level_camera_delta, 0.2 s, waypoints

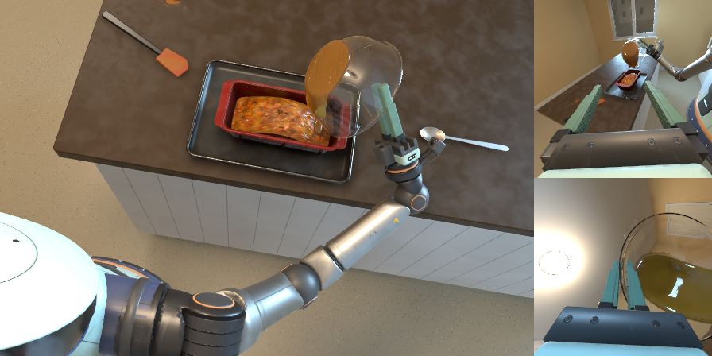R 252 797 484, -39 -65 65, -35 76 55, 10. L -420 761 427, 94 16 29, 29 3 -96, 80. Camera 1995, 6 93 36, 100 -6 0

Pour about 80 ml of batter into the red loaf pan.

R505499498504500507490 L499500499500500500500
